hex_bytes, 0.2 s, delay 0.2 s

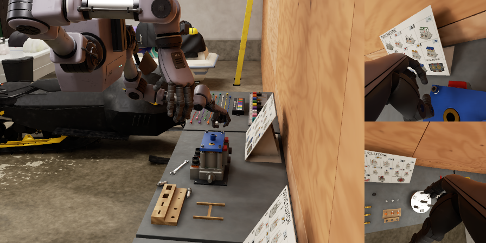R -37 302 1007, -36 89 29, 61 46 -64, 96, tips 15 -12 123, 26 105 124, 5 106 125, -16 106 122, -40 102 103. L 179 748 2006, 1 100 0, -86 1 -51, 10, tips 15 -29 109, 22 -64 110, 5 -43 74, -11 -40 66, -27 -38 59. Base. Camera 1753, -1 33 94, 100 2 0

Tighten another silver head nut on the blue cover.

80080080080080080000080080080080080080080080080080080080080080080078685B7F87F37F15CDE58800800800800800800800800800800800800800800800800800800
